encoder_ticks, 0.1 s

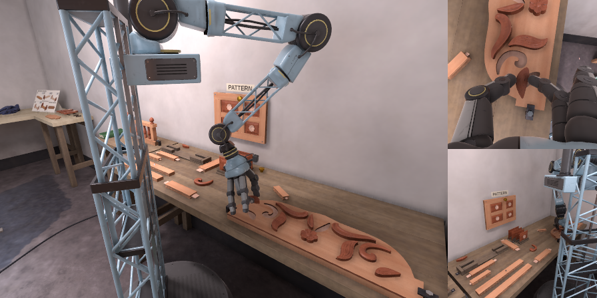R joints 3 90 6 136 24 -74 119, 364 -57 81, 39 -32 -87, -71 -71 -6, 23, tips 0 -25 175, 30 111 168, 0 22 178, -30 111 168. Torso joints 870. Camera 85 -830 584, 20 92 -35, 98 -22 -2
2082,3072,2118,3601,2320,1208,3404,23,0,-25,175,30,111,168,0,22,178,-30,111,168,870

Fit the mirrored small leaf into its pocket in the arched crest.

2144,3040,2172,3565,2471,1321,3435,8,0,-22,175,30,117,163,0,18,177,-30,111,168,870
